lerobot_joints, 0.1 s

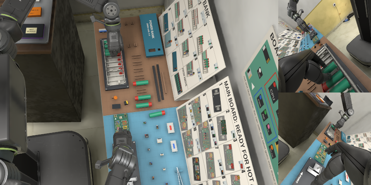R joints 97 52 -118 119 101 -34 -30, 409 -101 935, 0 0 -100, 9 100 0, 81, tips 13 -10 103, 18 89 104, 3 90 105, -11 90 102, -24 88 86. L joints 89 71 -115 93 130 -57 -91, 435 320 892, 0 0 -100, 3 100 0, 6, tips 13 -26 104, 13 -51 105, 5 -38 53, -8 -35 47, -18 -35 43. Torso joints 752. Base. Camera 417 -417 2140, 7 39 -92, 99 -16 1
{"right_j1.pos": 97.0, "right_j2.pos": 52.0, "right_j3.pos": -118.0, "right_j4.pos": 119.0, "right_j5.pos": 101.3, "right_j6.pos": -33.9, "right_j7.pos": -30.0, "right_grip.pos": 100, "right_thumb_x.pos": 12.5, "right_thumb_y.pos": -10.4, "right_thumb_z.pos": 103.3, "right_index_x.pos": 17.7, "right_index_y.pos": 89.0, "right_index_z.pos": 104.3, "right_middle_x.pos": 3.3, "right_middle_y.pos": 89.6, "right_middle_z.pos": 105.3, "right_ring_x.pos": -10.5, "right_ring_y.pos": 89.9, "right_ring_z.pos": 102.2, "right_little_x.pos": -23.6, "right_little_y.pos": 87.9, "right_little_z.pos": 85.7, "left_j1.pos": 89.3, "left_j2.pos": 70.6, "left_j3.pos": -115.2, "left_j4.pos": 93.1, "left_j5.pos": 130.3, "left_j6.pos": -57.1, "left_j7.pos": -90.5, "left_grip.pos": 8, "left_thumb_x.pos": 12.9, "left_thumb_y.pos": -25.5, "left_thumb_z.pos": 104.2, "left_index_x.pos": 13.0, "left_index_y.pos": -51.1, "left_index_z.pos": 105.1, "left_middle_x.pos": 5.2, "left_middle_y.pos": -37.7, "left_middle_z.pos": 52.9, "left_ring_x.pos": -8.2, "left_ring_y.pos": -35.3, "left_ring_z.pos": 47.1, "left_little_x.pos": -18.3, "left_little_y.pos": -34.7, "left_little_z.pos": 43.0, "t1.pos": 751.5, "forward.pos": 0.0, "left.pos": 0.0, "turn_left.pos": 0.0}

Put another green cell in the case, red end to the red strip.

{"right_j1.pos": 97.0, "right_j2.pos": 52.0, "right_j3.pos": -118.0, "right_j4.pos": 119.0, "right_j5.pos": 101.3, "right_j6.pos": -33.9, "right_j7.pos": -29.9, "right_grip.pos": 100, "right_thumb_x.pos": 12.5, "right_thumb_y.pos": -10.3, "right_thumb_z.pos": 103.3, "right_index_x.pos": 17.8, "right_index_y.pos": 89.0, "right_index_z.pos": 104.3, "right_middle_x.pos": 3.3, "right_middle_y.pos": 89.6, "right_middle_z.pos": 105.3, "right_ring_x.pos": -10.6, "right_ring_y.pos": 89.9, "right_ring_z.pos": 102.2, "right_little_x.pos": -23.7, "right_little_y.pos": 87.8, "right_little_z.pos": 85.8, "left_j1.pos": 88.4, "left_j2.pos": 70.2, "left_j3.pos": -115.2, "left_j4.pos": 92.5, "left_j5.pos": 130.5, "left_j6.pos": -56.5, "left_j7.pos": -91.1, "left_grip.pos": 0, "left_thumb_x.pos": 12.8, "left_thumb_y.pos": -27.0, "left_thumb_z.pos": 103.7, "left_index_x.pos": 13.0, "left_index_y.pos": -49.7, "left_index_z.pos": 104.7, "left_middle_x.pos": 5.2, "left_middle_y.pos": -37.2, "left_middle_z.pos": 53.6, "left_ring_x.pos": -8.2, "left_ring_y.pos": -35.4, "left_ring_z.pos": 47.1, "left_little_x.pos": -18.0, "left_little_y.pos": -34.8, "left_little_z.pos": 42.9, "t1.pos": 751.5, "forward.pos": 0.1, "left.pos": 0.2, "turn_left.pos": 0.0}
